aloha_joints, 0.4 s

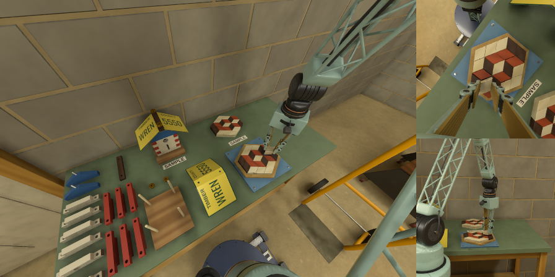R joints -20 27 127 0 25 19, 579 197 88, 0 0 -100, -1 100 0, 33. Torso joints 47. Base. Camera 45 250 671, 54 34 -77, 53 -85 0
[-0.345, 0.479, 2.216, -0.007, 0.444, 0.340, 0.19, 0.047, 0.000, 0.000, 0.000]

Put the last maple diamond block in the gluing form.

[-0.345, 0.506, 2.226, -0.008, 0.407, 0.341, 0.14, 0.047, 0.000, 0.000, 0.000]
